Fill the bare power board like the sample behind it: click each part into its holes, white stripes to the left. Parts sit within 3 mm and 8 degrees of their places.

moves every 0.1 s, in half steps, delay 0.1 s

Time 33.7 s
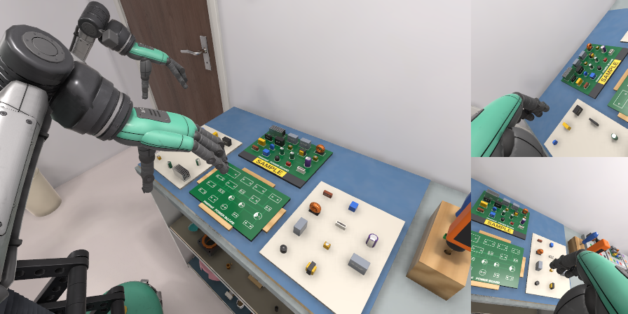C541 R473564319500600500590500543096t515488623i521606624m504606625r487607622l472604602e459544228 L440567414500600500410500456096t515512623i521394624m504394625r487393622l472396602e351568420

hold
B502497504
B507488514
B515475528
B523463541
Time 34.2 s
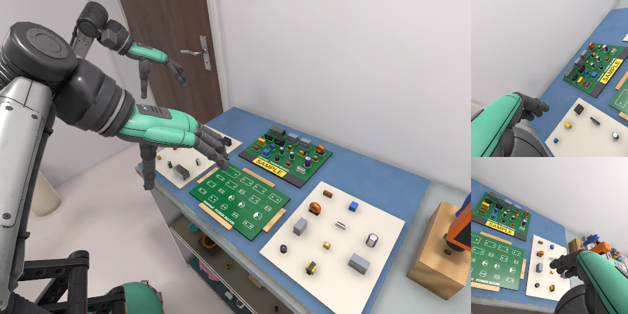C541 R475563321500600500589500546096t515488623i521606624m504606625r487607622l472604602e466544230 L439567415500600500412500452096t515512623i521394624m504394625r487393622l472396602e351568417

B529454552
B533449559
B534447562
B534448561
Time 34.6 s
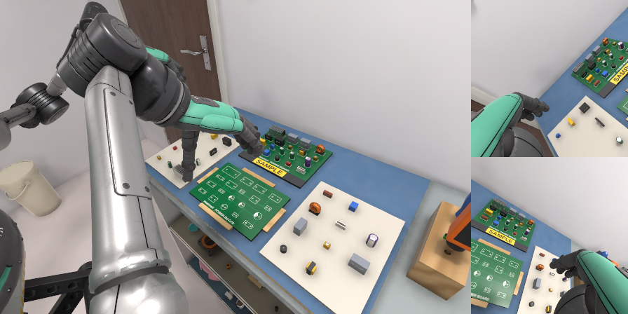C541 R491564328500600500580500560096t515488623i521606624m504606625r487607622l472604602e495544237 L440567415500600500421500439096t515512623i521394624m504394625r487393622l472396602e352568403

B531451558
B527457550
B521467539
B513478525
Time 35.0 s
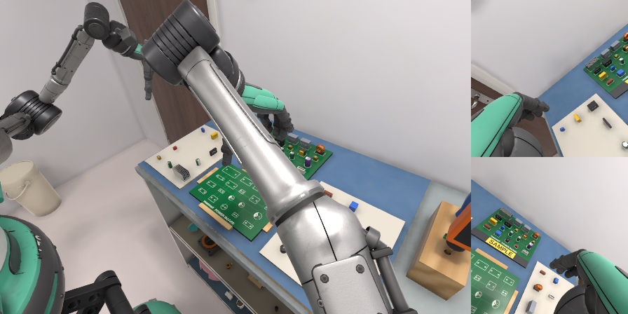C541 R504564337499600500570500571096t515488623i521606624m504606625r487607622l472604602e520544248 L441567416499600500431500428096t515512623i521394624m504394625r487393622l472396602e354568391

L492500503 B505491511
R490496502
hold
hold
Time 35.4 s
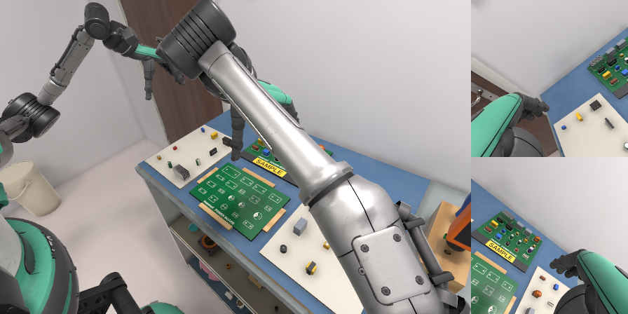C541 R503564339500600500569500572096t515488623i521606624m504606625r487607622l472604602e523544250 L439567416500600500432500426096t515512623i521394624m504394625r487393622l472396602e354568390

hold
hold
hold
hold
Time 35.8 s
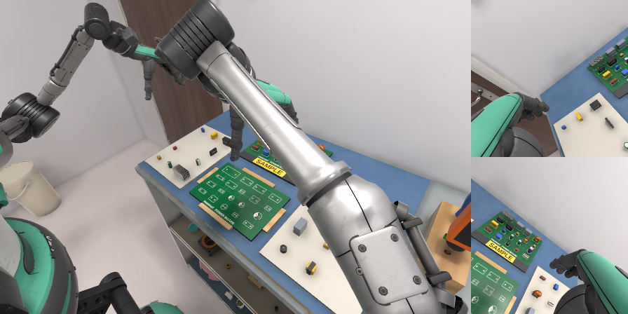C541 R504564339500600500569500572096t515488623i521606624m504606625r487607622l472604602e523544249 L440567416500600500432500426096t515512623i521394624m504394625r487393622l472396602e354568390

hold
hold
hold
Lm500501500
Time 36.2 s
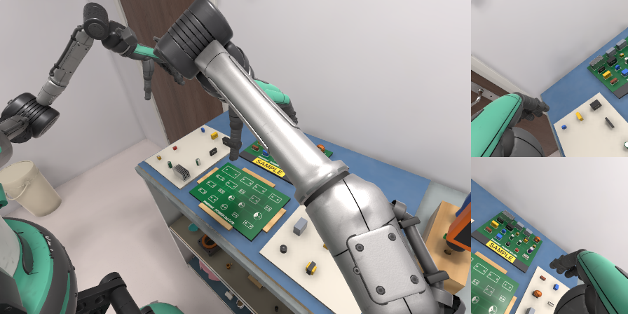C541 R504564339500600500569500572096t515488623i521606624m504606625r487607622l472604602e523544249 L440567416500600500432500426096t515512623i521394624m504394625r487393622l472396602e354568390

Li498500500m500515500r500508501l500501501
Li496500500m500547485r500538496l502520507
Li495500500m501556465r502563471l505552499
Lm502544453r502555450l507563472
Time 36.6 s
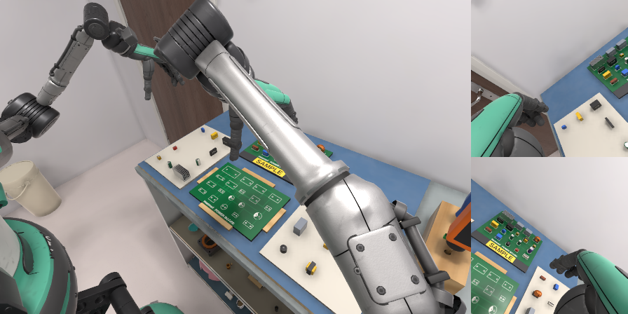C541 R504564339500600500569500572096t515488623i521606624m504606625r487607622l472604602e523544249 L440567416500600500432500426081t515512623i518394624m504437612r487431617l474418609e354568390

Li498500500m502519463r502529451l505543453
Lr501506474l502516460
Ll500500483
Lm500500498r501500498l501500497
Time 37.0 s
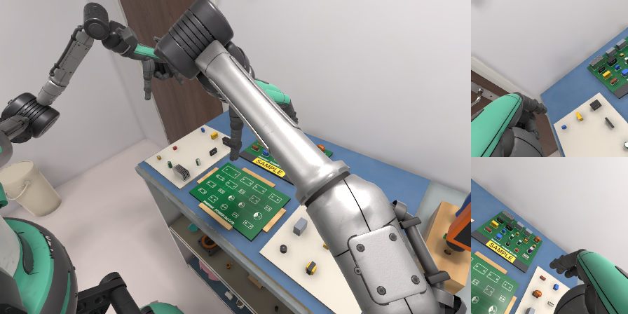C541 R504564339500600500569500572096t515488623i521606624m504606625r487607622l472604602e523544249 L440567416500600500432500426071t515512623i516395624m506456575r490460570l478462563e354568390

Rm500499500 Lm500500499r500500498l501500498
Ri498500500m500485500r500492501l500499501 Lr500500498
Ri496500500m500453485r500462496l502480507 Lr500500498
Ri495500500m501444465r502437471l505448499 Lr500500498l500500498
Rm502456453r502445450l507437472
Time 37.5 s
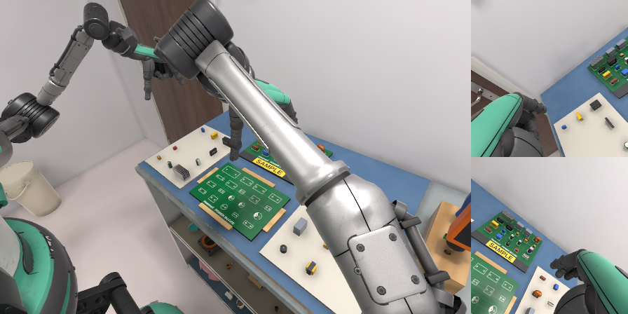C541 R504564339500600500569500572087t515488623i518605624m504574620r487583622l473593607e523544249 L440567416500600500432500426072t515512623i516395624m506456574r490460567l479462561e354568390

Ri498500500m502481463r502471450l505457452
Rr501494471
Rl500500480
Rr501501497
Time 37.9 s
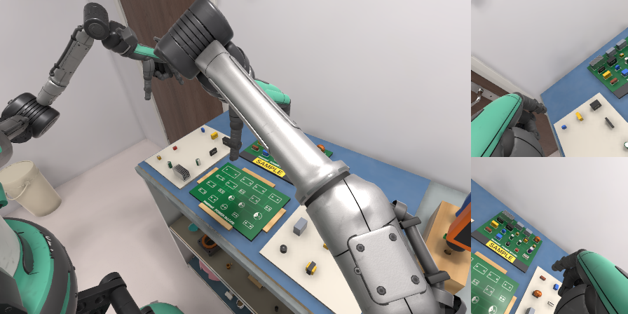C541 R504564339500600500569500572072t515488623i516605624m506544576r490540568l478539563e523544249 L440567416500600500432500426072t515512623i516395624m506456574r490460566l479462560e354568390

Rm500500499l501500498 Lr500499500l500499500
R495502502502500505500
R487504504504502511500
R478508509508504520500e499500497
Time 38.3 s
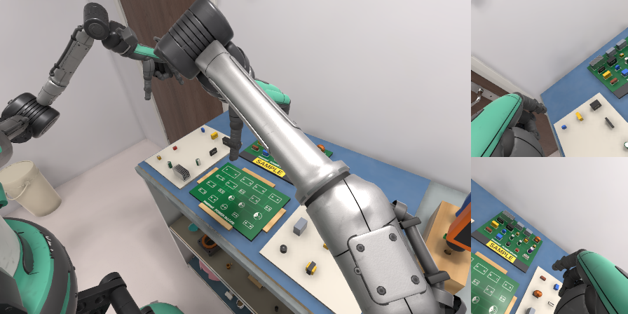C541 R503564339498600501569501572072t515488623i516605624m506544574r491541566l479539560e523545249 L440567416500600500432500426072t515512623i516395624m506456574r490460566l479461560e354568390

R466512514511506528500e501502494
R456512516512510538500e501504494
R446512518513512549500e501510494
R438508521513516558500e502510492
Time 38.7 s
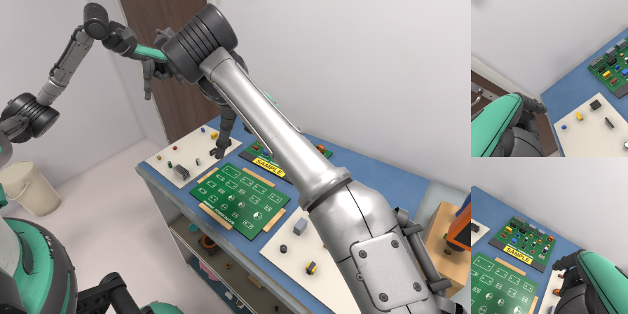C541 R495567343476597509572511569072t515488623i516605624m506544574r491541566l479539560e523546248 L440567416500600500432500426072t515512623i516395624m506456574r490460566l479461560e354567390

R431502521513520567500e502512492
R427492521511526577500e503512486
R426480523507532589500e502510483
R428468522503536597500e501512485
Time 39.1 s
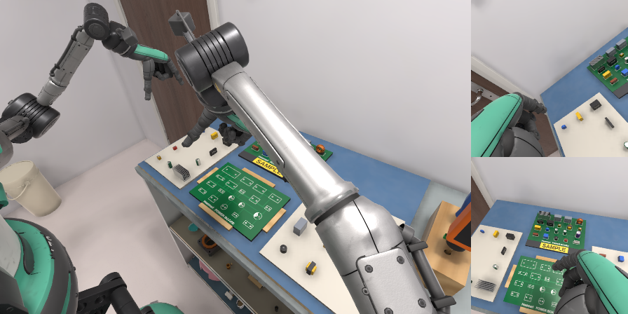C541 R479565348436573524569541559072t515488623i516605624m506544574r491541566l479539560e524548246 L440567416500600500432500426072t515512623i516395624m506456574r490460566l479461560e354567390

R435456523498542606500e502516483
R449442526491546616500e502518483
R468430529482548625500e502520483
R492420530477550636500e500516478
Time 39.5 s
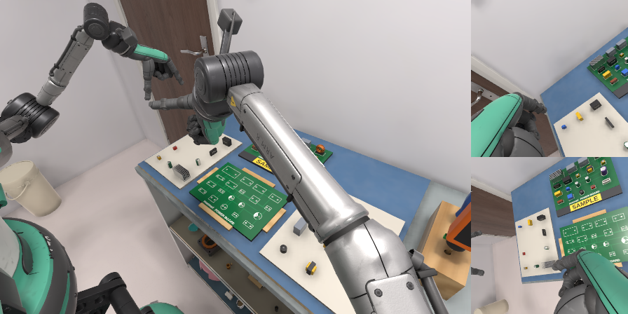C541 R466553354413512548534585540072t515488623i516605624m506544574r491541566l479539560e524551243 L439568416500600500432500426072t515512623i516395624m506456574r490460566l479461560e354568390

R520412532472552645500e499518479
R555410534468552654500e499518475
R589418536467550660500e499518475
R621434531468550663500e498520472
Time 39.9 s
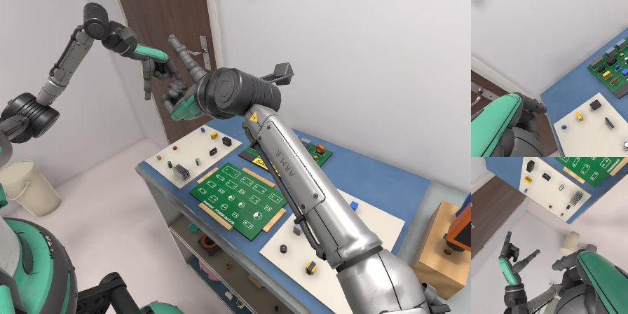C541 R474533362460453579450583524072t515488623i516605624m506544574r491541566l479539560e524554239 L439567416500600500432500426072t515512623i516395624m506456574r490460566l479461560e354568390

R645462523469548664500e497522474
R657494512471546665500
R662530503474548664500
R656562489477550661500
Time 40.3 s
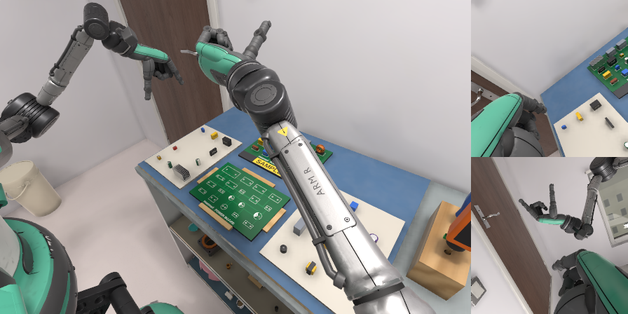C541 R506529367541474588409497541072t515488623i516605624m506544574r491541566l479539560e523557234 L440567416500600500432500426072t515512623i516395624m506456574r490460566l479461560e354568390

R645586474481552654500e495518475
R629602457485556642500e495512475
R613602440486560627500e494510477
R595596427484560608500e494512472
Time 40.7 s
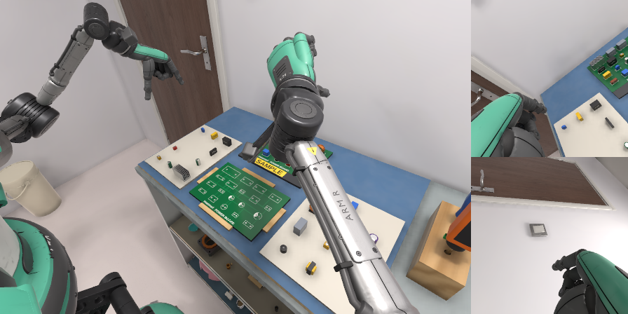C541 R536549360561545565473434570072t515488623i516605624m506544574r491541566l479539560e522560228 L440568416500600500432500426072t515512623i516395624m506456574r490460566l479461560e354568390

R579580414481558587500e493508474
R560568407474550570500e493506474
R541554404471542557500e492504471
R522544406470532550500e492502476
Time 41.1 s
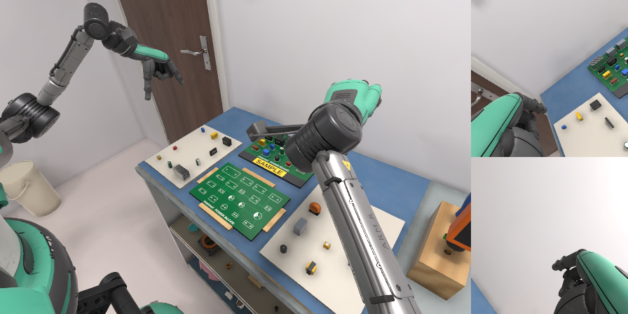C541 R550567341541584536539448576072t515488623i516605624m506544574r491541566l479539560e520561222 L440567416500600500432500426072t515512623i516395624m506456574r490460566l479461560e354568390

R508536412471524544500e493502479
R497528420472518538500e494502481
R488520429475512532500e494500486
R484514438479508529500e495498488
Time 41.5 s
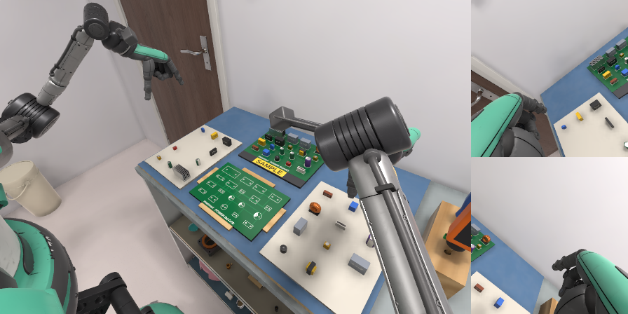C541 R550575323518597514563478574072t515488623i516605624m506544574r491541566l479539560e519562218 L440567416500600500432500426072t515512623i516395624m506456574r490460566l479461560e354568390

R483510449481506524500e496498489
R486506462487504518500e498500495
R491502473489502513500
R495502484
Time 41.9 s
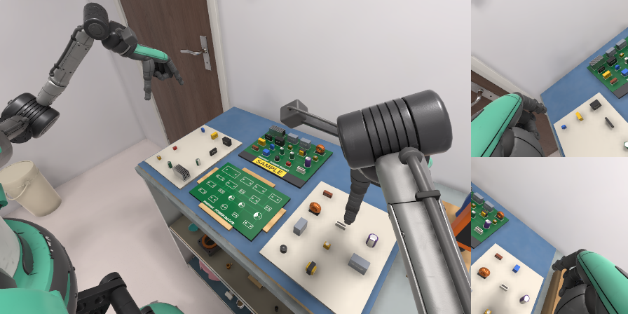C541 R546577313502600502568497573072t515488623i516605624m506544574r491541566l479539560e518561216 L440568416500600500432500426072t515512623i516395624m506456574r490460566l479461560e354568390

R497500492496500503500
hold
hold
hold
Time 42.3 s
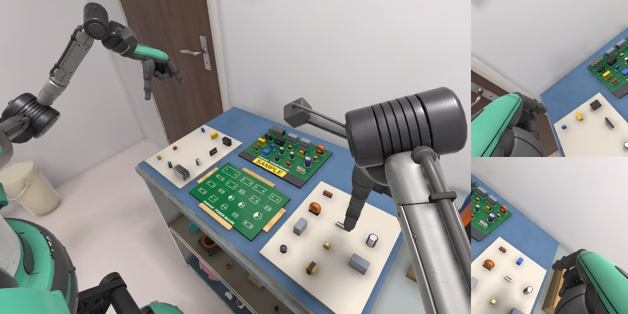C541 R545577311500600500568500573072t515488623i516605624m506544574r491541566l479539560e518561216 L440567416500600500432500426072t515512623i516395624m506456574r490460566l479461560e354568390

Rt500505501i499496501 Lt500495501i500504501
Rt500510501i499490501 Lt500490501i500510501
Rt500511501i500489501 L498498499t500489501i500511501
Rt500513500i500487500 Lt500487500i500513500
Rt500512500i500487500 Lt499488500i499513500
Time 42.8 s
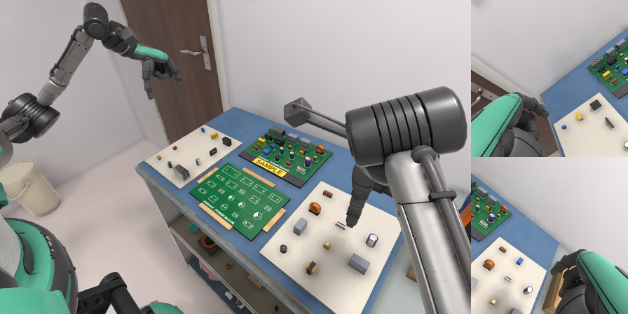C541 R545577311500600500568500573054t515500624i515593625m506544574r491541566l479539560e518561216 L439567416500600500432500426053t515500624i516407625m506456574r490460566l479461560e354568390

Rt500513500i500487500 Lt499487500i499513500
Rt500505500i500496500 Lt500495500i500504500
Rt500509500i500493500m500500498r499500498l500500498 Lt501492500i501507500m500500498r500500498l500500498
Rt500503500i500497500m500499500r499500500l500500499 Lt500497500i500503500m500501500r500501500l501500500
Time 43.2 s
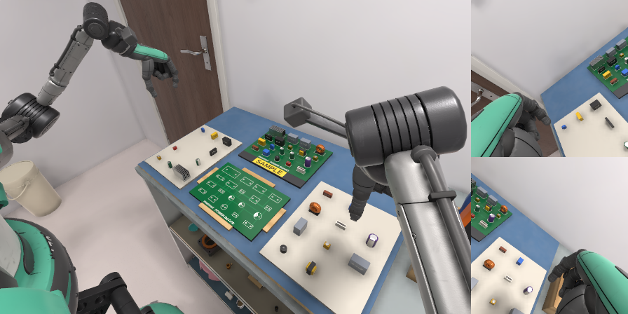C541 R545577311500600500568500573037t515511624i515582625m506544574r490541566l479539560e518561216 L439567416500600500432500426037t515489624i515418625m506456574r490460566l478461560e354568390

Rt500502500m500499500 Lt500498500m500501500r500501500
Rt500507499i501492499m500500499r500500499l500500499 Lt500493500i500508500m500500499r500500499l500500499
Rt500499500i500499500m500501500r500500501l500500501 Lt500501500i500501500m500499500r500499500l500501500
Rt499500500i500502500 L497500501t500499500i500499500
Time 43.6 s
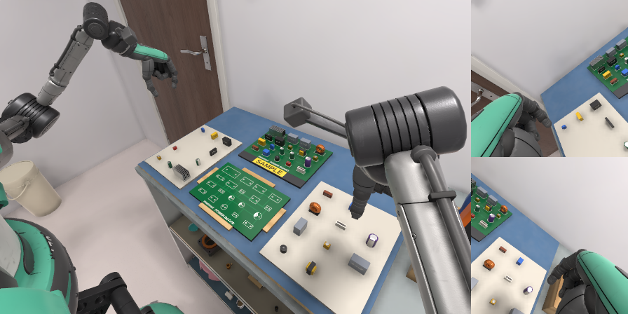C541 R545577311500600500568500573027t515517624i516575625m506543573r490540565l479539559e518561216 L439567416500600500432500426028t515484624i515425625m506457573r490460565l479461559e354568390

Rt500497501r500500501 L495502502t500502500r500500501l500500501
Rt500499500m500500501 L491504500m500500501
L489508499i500499500
L488512501
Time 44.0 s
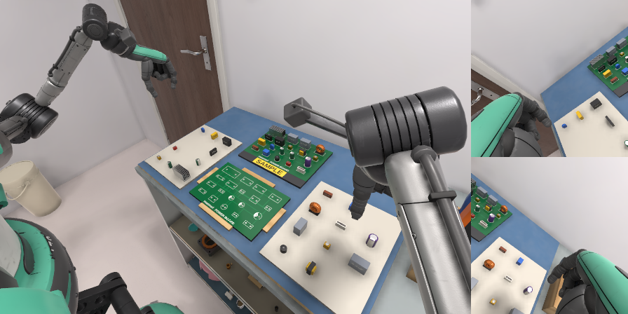C541 R545577311500600500568500573033t515514624i515579625m506544574r490540566l478539560e518561216 L438568416500600500432500426031t515485624i515421625m506456574r490460566l478461560e352568389

R499498502 L490516502
L490520502
L490522502
L488524501498502499500
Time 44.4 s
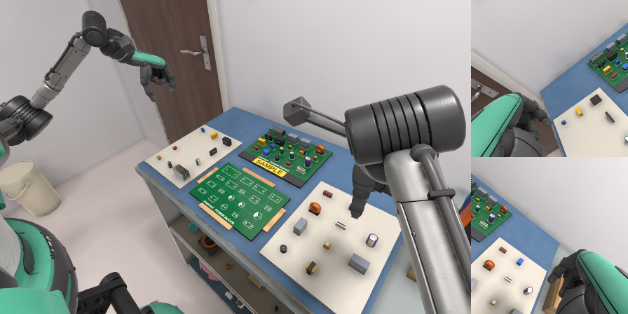C541 R545577312500600500568500573033t515514624i515580625m506544574r490540566l478539560e518561216 L436572417500600500432500426032t515485624i515421625m506456574r490460566l478461560e348569388

L488522501
L490518502
L490514502
L490512502
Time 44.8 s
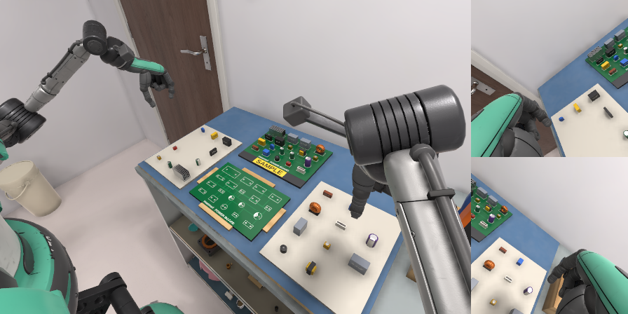C541 R545577312500600500568500573033t515514624i515580625m506544574r490540566l478539560e518561216 L434576417500600500432500427032t515485624i515421625m506456574r490460566l478461560e344569386

L490508502
L491502500
L494500499
L496500500
